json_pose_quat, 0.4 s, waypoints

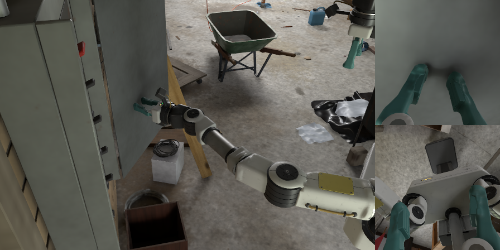R 279 -2 1674, 0 0 -100, 0 -100 0, 72. L 813 207 1458, 100 4 -2, 4 -100 0, 24. Camera 194 882 2053, 44 -67 -60, -84 -55 0
{"right": {"position": [0.279, -0.002, 1.674], "rotation": [0.001, 1.000, 0.000, 0.000], "gripper": 0.072}, "left": {"position": [0.813, 0.207, 1.458], "rotation": [0.014, -0.713, -0.011, -0.701], "gripper": 0.024}}

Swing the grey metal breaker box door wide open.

{"right": {"position": [0.280, -0.003, 1.674], "rotation": [0.001, 1.000, 0.000, -0.001]}, "left": {"position": [0.830, 0.247, 1.445], "rotation": [0.031, -0.706, -0.031, -0.707]}}
